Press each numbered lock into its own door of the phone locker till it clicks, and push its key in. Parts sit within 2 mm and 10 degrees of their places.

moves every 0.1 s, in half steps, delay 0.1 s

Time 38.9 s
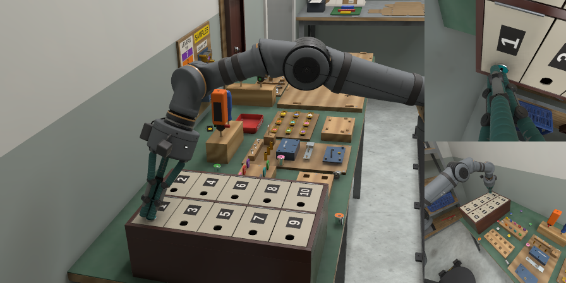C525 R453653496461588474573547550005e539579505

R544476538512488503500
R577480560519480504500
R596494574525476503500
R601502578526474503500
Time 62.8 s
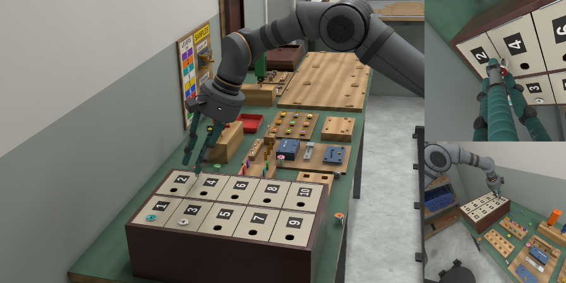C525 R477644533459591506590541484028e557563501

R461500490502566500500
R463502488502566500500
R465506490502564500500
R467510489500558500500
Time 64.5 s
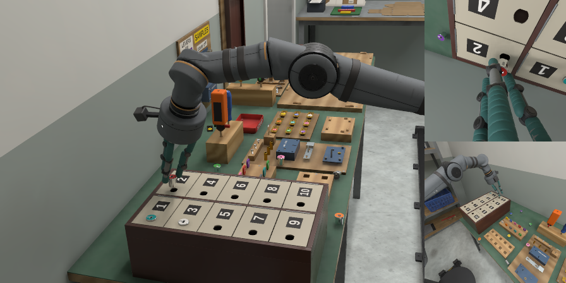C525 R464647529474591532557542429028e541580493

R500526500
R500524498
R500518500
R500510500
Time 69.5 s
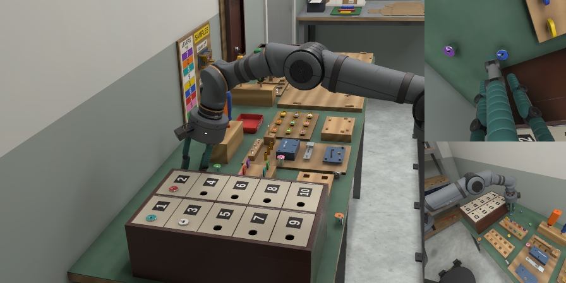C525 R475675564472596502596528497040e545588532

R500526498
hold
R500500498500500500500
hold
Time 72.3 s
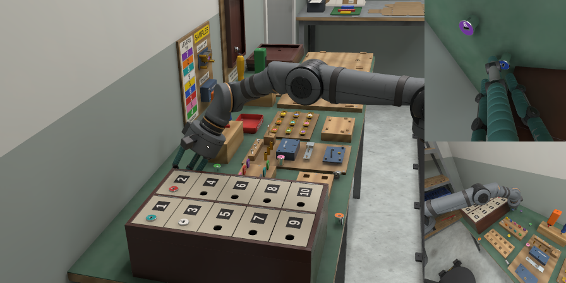C525 R461680564446583489582555517035e547600540

R500506500500500502500
hold
hold
hold
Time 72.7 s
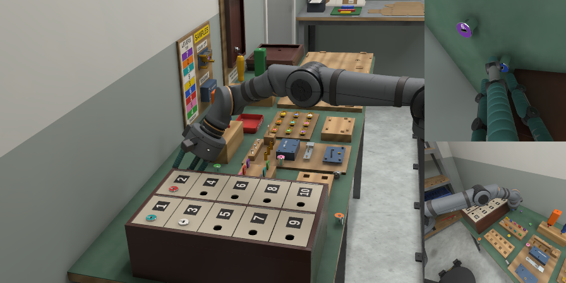C525 R461682564445583489581556517035e547602540

R500502500
R500506500
R498508500
R498508500
R500508500
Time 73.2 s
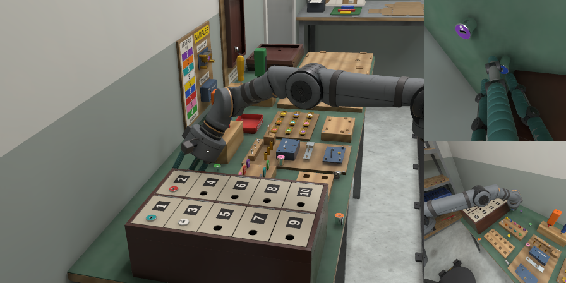C525 R460683564445583489581556517035e547603540

hold
R500502500
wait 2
R500500500500500500491
hold
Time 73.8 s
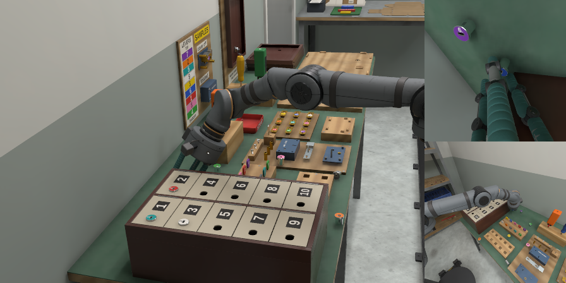C525 R461684564445583489581556517035e547604540

hold
hold
hold
hold
R500480500
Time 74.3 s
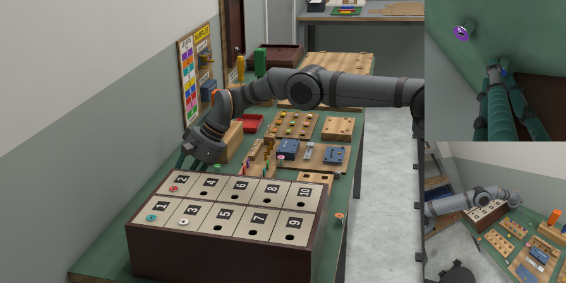C525 R461684564445583489581556517028e547604540

R500454500
R500416500
R502388500
R502374500
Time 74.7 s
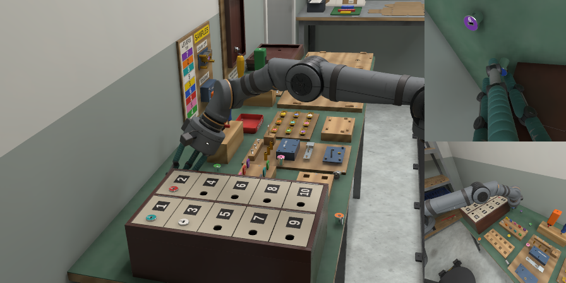C525 R460671564445583489581556517028e548591539

R503378494500498498500
R513406472500492498500
R527438447500484500500e516438466
R543466415498478500500e524438445
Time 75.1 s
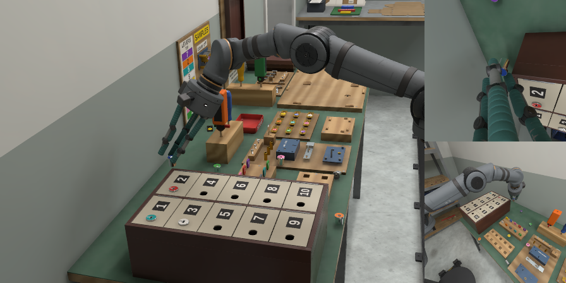C525 R462649562446583488581556519028e550579537

R555482392500472500500
R562490381500470500500
R562492383500470498500
R555498396500472496500
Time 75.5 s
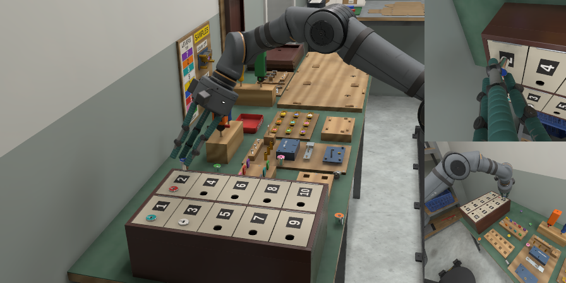C525 R473644540448582478575557534028e556565523

R545504413500476496500
R528514445498484498500
R513518474
R505514493
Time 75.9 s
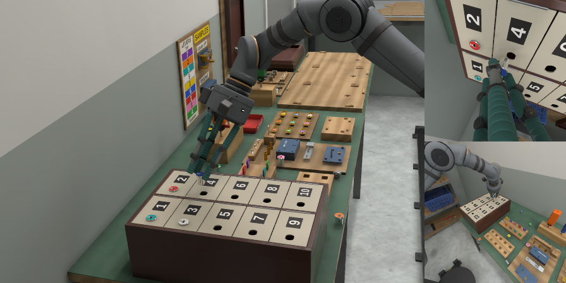C525 R482644522453583470569556546028e561558514

hold
hold
hold
hold
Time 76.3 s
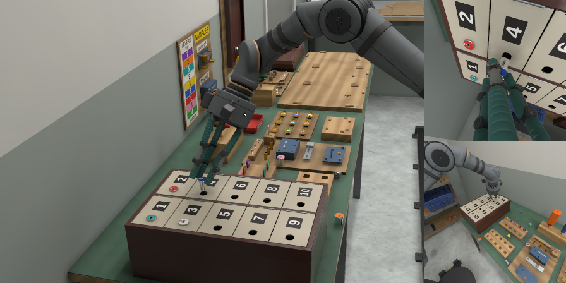C525 R483646521453583469569556546028e561559513

R498508500
R498514500
R500522500
R500526500
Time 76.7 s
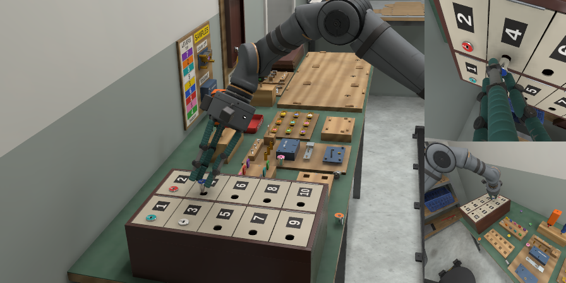C525 R483649521453583469569556546028e560560514

R500524500
R500518500
R500510500
hold
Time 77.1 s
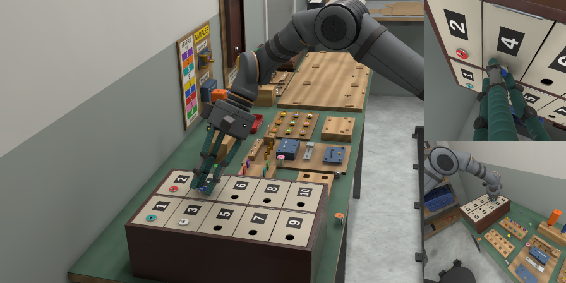C525 R483653521453583469569556546028e559562514

hold
R500502500500500500510
hold
hold
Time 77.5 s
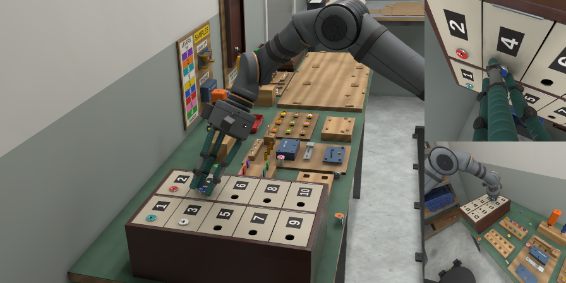C525 R483653521453583469569556546034e559562514

R500502500
R500498500
R500492500
R500490500500500500469
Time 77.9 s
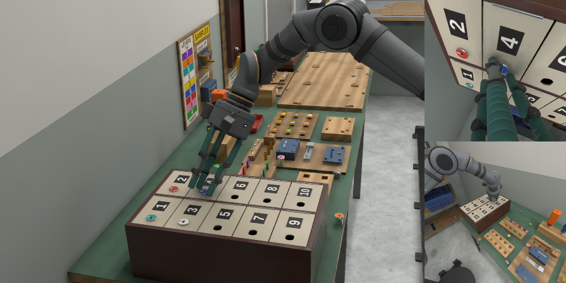C525 R483652521453583469569556546038e559562514

hold
hold
hold
hold
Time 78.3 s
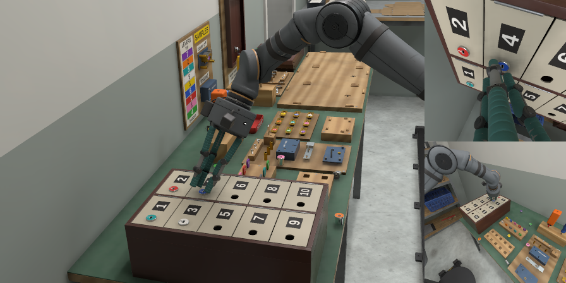C525 R483651521453583469569556546017e559561514

hold
hold
hold
R500506500
R500516500
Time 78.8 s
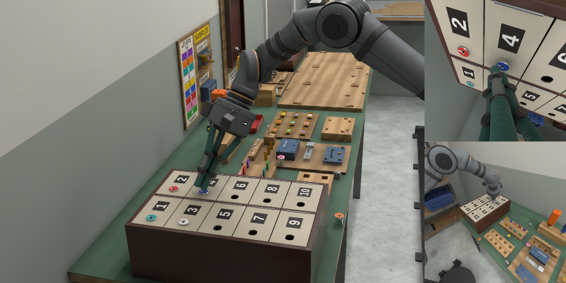C525 R483651521453583469569556546004e559562514

R500524500
R498526500
R500532500
R500538500
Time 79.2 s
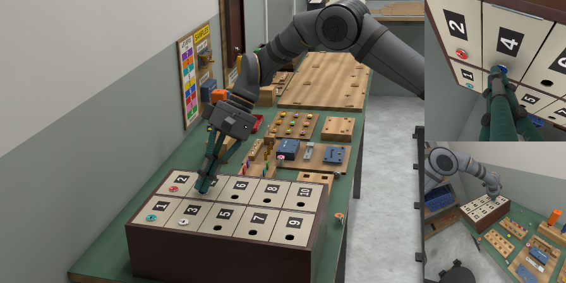C525 R483653521452582469568557546003e559563515

R498540500
hold
hold
R498528500
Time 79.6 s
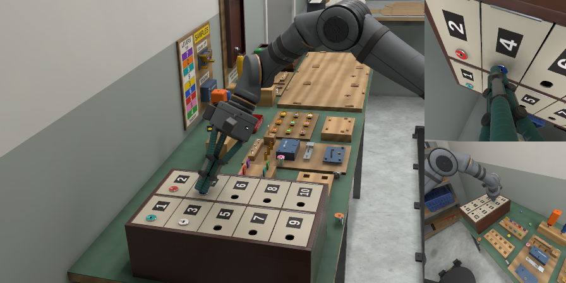C525 R483653521451581468568558545003e559564515

R500514500
R504498502503498494500
R518484502506498495531
R553478508510494495500
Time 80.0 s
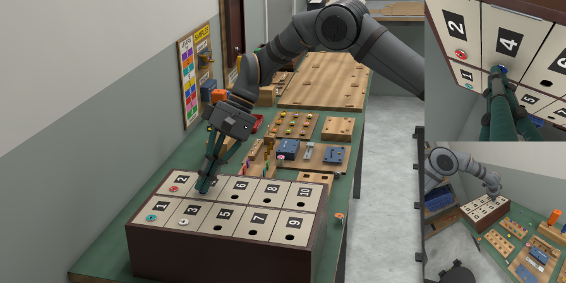C525 R483653521454583469569556546004e559562514

R590482513513488493500
R611492518517484490500
R619500520517482488500
R623500519517482486500
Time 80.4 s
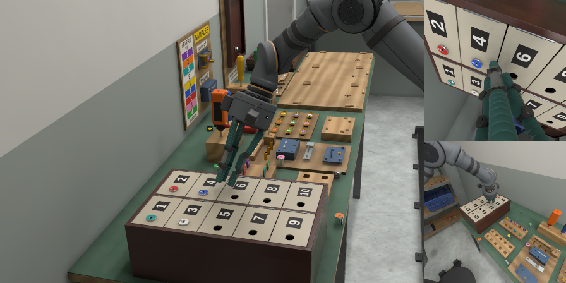C525 R503650524461588475567546558029e571550511

R625500521517482486500e556468480
R623500519517482486500e554472478
R623500519516482484500
R623500521516482482500
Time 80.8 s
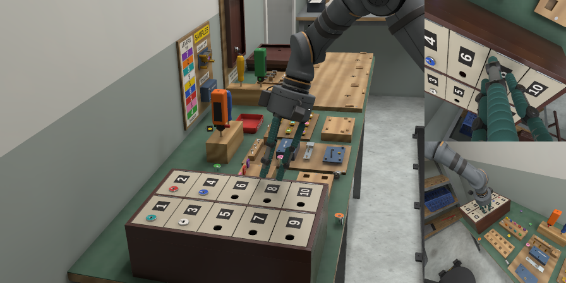C525 R530649528471594482562533571034e584543506

R623502521514482482500
R621510519514482484500
R611528518514480484500
R584562513512480483500
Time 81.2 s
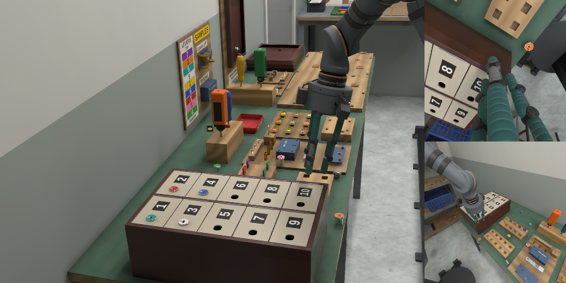C525 R556651532482598490554518582034e593538504

R553592510512482483500
R527606505512484483500
R510604503512484485500
R502580500509486489500
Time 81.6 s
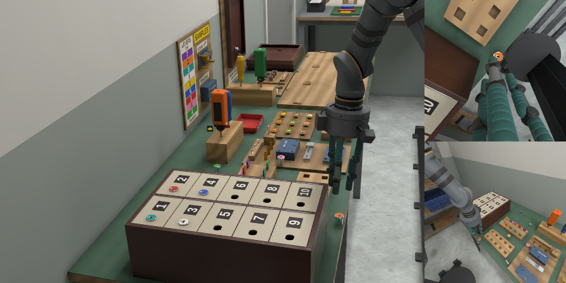C525 R566668534493600495546507589034e588545510

R500552500505492491500
R500526500504496496500
hold
hold
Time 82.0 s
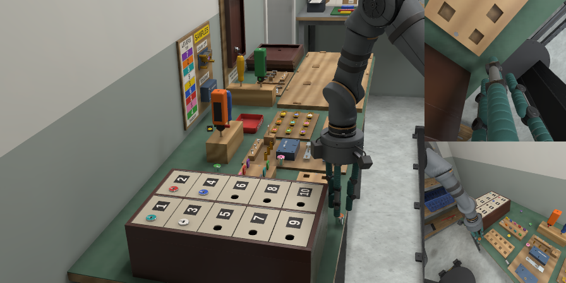C525 R566680534500600499539501592034e580553514

hold
R500512500
R502522500
R502522500
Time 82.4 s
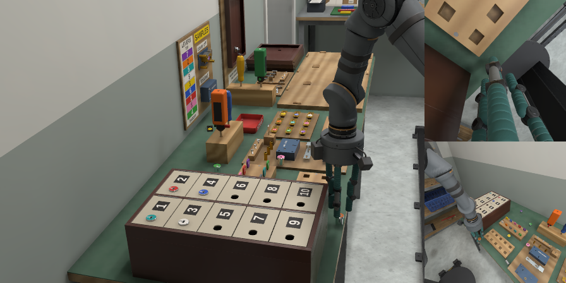C525 R566682534500600500539500592034e580554515

R500514500500500500466
R500506500
R500502500
hold
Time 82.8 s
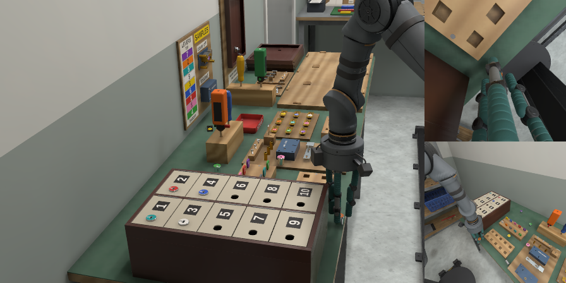C525 R566685534500600500539500592027e579556516

hold
hold
hold
hold
